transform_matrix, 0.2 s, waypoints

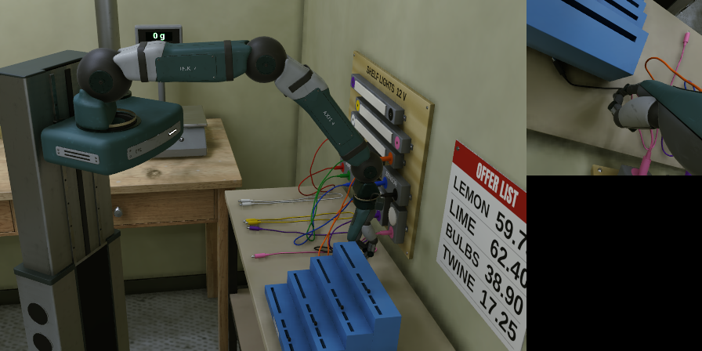R 628 292 73, 64 18 -75, -73 -17 -67, 0, tips 33 78 94, 29 110 121, 5 41 64. Base. Camera 879 -1002 854, -37 83 -41, 91 41 2
matrix: 0.247 -0.726 0.641 0.628 -0.969 -0.170 0.181 0.292 -0.022 -0.666 -0.746 0.073; gripper: 0.000; thumb: 0.033 0.078 0.094; index: 0.029 0.110 0.121; middle: 0.005 0.041 0.064
base: 0.000 0.000 0.000

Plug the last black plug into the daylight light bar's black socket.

matrix: 0.247 -0.725 0.643 0.627 -0.969 -0.169 0.181 0.293 -0.023 -0.668 -0.744 0.067; thumb: 0.033 0.078 0.095
